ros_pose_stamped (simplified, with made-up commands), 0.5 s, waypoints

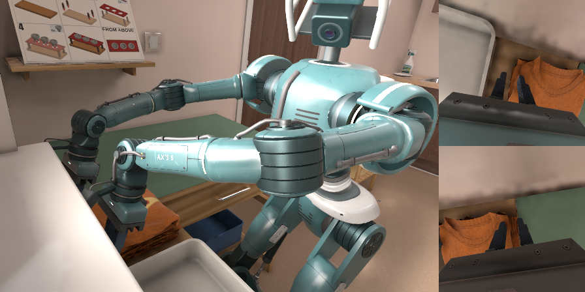R 650 -137 77, 30 17 -94, 34 -94 -6, 24. L 573 54 77, 30 6 -95, 29 -95 3, 24. Base. Camera 585 549 516, -40 -83 -39, -91 41 7
right_pose: {position: {x: 0.6497, y: -0.1373, z: 0.0771}, orientation: {x: -0.971, y: -0.163, z: -0.165, w: 0.058}}
right_gripper: {position: 0.0242}
left_pose: {position: {x: 0.5728, y: 0.0536, z: 0.0770}, orientation: {x: -0.977, y: -0.150, z: -0.153, w: 0.006}}
left_gripper: {position: 0.0244}
base: {forward: 0.0000, left: 0.0000, turn_left: 0.000}

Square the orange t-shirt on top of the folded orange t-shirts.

right_pose: {position: {x: 0.6492, y: -0.1379, z: 0.0816}, orientation: {x: -0.971, y: -0.164, z: -0.164, w: 0.054}}
right_gripper: {position: 0.0002}
left_pose: {position: {x: 0.5716, y: 0.0544, z: 0.0826}, orientation: {x: -0.977, y: -0.150, z: -0.153, w: 0.006}}
left_gripper: {position: 0.0003}
base: {forward: 0.0001, left: 0.0000, turn_left: 0.000}
